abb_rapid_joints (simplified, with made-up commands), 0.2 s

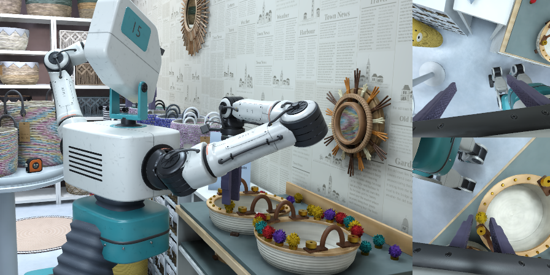R joints 133 55 -103 134 -57 90 154, 283 -196 923, 0 0 -100, 98 22 0, 41. L joints -3 143 36 87 -33 110 -152, 327 296 1156, 0 0 -100, 0 -100 0, 128. Torso joints 215. Base. Camera -646 -1027 1274, 70 70 -14, 71 -70 2
T_ROB_R: MoveAbsJ [133.3,54.9,-102.8,133.9,-56.8,90.1,153.7], v10, fine, tool0;
T_ROB_R: g_MoveTo 40.7;
T_ROB_L: MoveAbsJ [-3.0,143.2,36.4,87.2,-33.2,110.5,-151.6], v10, fine, tool0;
T_ROB_L: g_MoveTo 128.0;
Set_torso [215.4];
Set_base [0.0,0.0,0.0];

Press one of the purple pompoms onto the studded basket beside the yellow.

T_ROB_R: MoveAbsJ [135.2,59.1,-100.4,127.9,-54.4,98.4,135.8], v300, fine, tool0;
T_ROB_L: MoveAbsJ [-3.1,143.4,36.5,87.0,-33.1,110.6,-151.6], v10, fine, tool0;
Set_torso [214.4];
